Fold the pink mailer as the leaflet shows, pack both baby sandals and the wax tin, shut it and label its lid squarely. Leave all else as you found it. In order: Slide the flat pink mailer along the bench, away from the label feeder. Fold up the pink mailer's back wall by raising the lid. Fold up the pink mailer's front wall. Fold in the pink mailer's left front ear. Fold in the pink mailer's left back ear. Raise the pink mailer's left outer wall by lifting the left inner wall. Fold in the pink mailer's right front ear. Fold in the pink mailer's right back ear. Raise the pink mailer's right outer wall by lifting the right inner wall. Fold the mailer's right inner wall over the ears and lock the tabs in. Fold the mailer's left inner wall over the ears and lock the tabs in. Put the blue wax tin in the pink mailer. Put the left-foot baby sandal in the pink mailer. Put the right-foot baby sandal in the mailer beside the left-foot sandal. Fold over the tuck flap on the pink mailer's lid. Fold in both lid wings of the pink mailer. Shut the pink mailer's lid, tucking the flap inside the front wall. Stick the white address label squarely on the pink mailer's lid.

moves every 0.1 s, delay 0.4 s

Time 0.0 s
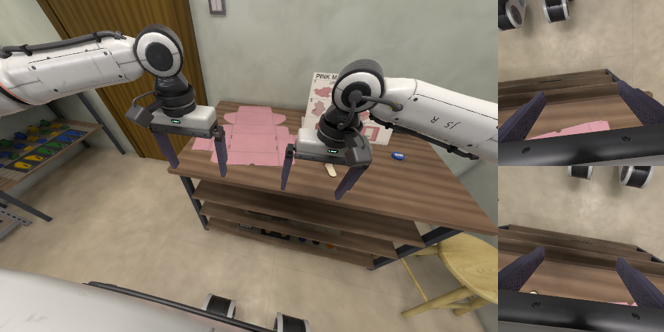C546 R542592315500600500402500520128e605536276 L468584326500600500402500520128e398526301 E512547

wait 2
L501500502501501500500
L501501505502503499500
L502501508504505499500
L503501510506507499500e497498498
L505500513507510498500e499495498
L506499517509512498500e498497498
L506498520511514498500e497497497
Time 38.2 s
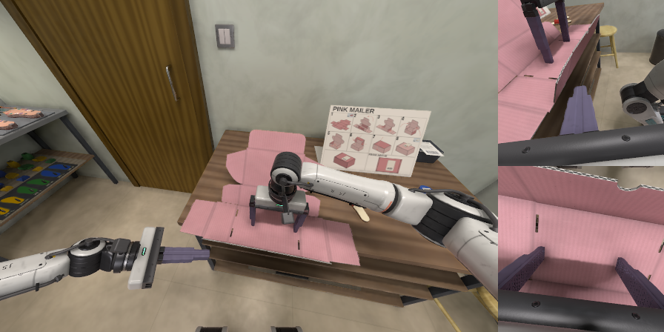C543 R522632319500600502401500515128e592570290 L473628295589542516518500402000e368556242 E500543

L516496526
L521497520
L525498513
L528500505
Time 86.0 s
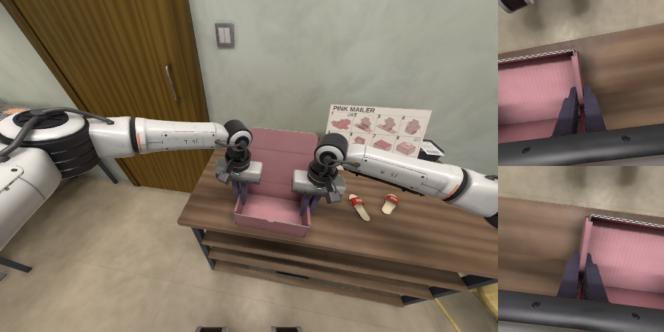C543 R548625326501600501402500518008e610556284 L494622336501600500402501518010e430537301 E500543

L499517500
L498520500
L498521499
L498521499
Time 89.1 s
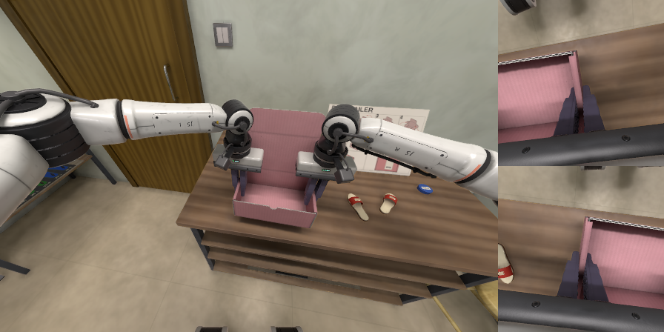C543 R548609326501600500402501518008e610549285 L494611336500600500402500518008e429531301 E500543

R501500500 B500500455
B500500449
R500500499501500499500 B500500444
R500500499 B500500439
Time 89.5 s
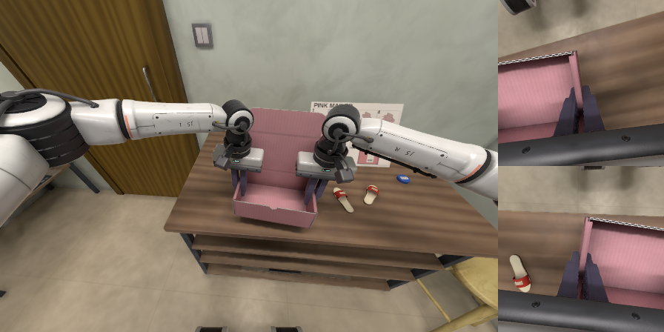C543 R548609326501600500402501518008e610549285 L494611336500600500402500518008e429531301 E500543

L500500500500500500500 B500500435
L501500500 B500500431
R501500500 B500500428
B500500425
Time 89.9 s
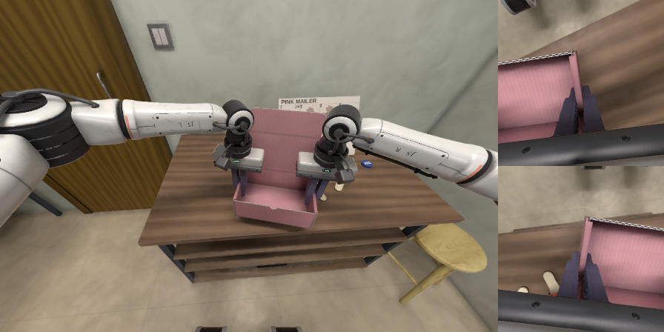C543 R548609326501600500402501519008e610549285 L494611336500600501402500519008e429531301 E500543

B500500422
B500500420
B500500419
B500500418
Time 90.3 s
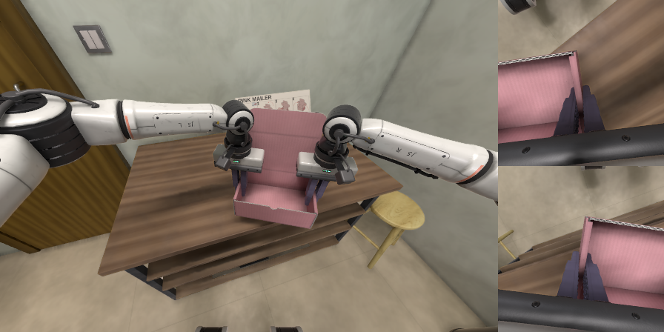C543 R548609326502600500402501518008e610549285 L495611336500600501402500519008e429531301 E500543

B500500418
B500500419
B500500420
B500500421
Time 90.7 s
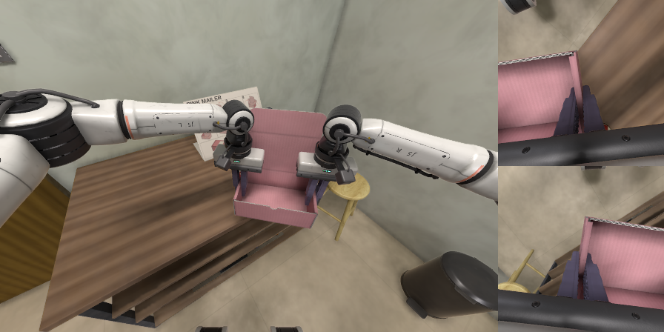C543 R548609326501600500402501518008e611549285 L495611336500600501402500519008e429531301 E500543

B500500423
B500500426
B500500429
B500500433
